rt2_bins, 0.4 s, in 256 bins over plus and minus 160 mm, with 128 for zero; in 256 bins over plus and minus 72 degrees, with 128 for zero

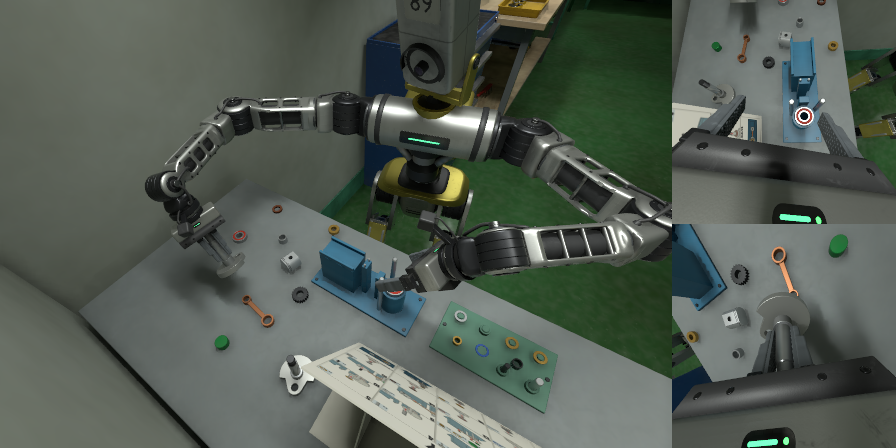R 473 -403 139, 5 39 -92, 86 -48 -16, 20. L 433 34 234, -10 -66 -75, -90 38 -21, 102. Base. Camera 786 74 764, -60 -29 -75, -38 92 -5

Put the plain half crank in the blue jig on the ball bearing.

0 124 181 147 149 138 112 255 142 133 145 99 123 123 19 128 128 128
